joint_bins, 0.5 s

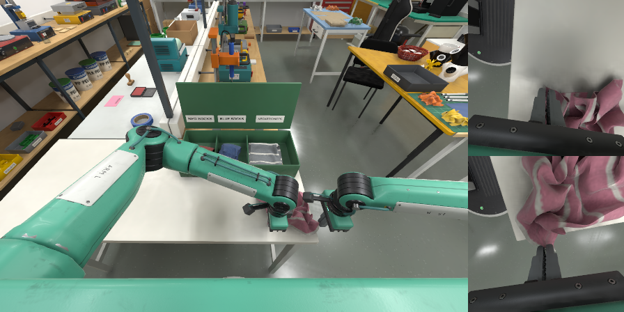R joints 81 70 -113 135 -116 71 -18, 359 -299 37, 1 0 -100, 100 -2 1, 2. L joints 75 -1 -105 103 71 -79 17, 368 -131 14, 1 0 -100, 100 -1 1, 3. Torso joints 696. Base. Head 0 49. Camera 132 -3 635, 66 0 -75, 0 -100 0

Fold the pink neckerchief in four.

128 128 128 128 128 128 128 13 128 128 128 127 128 128 126 0 128 128 128 128 128 128
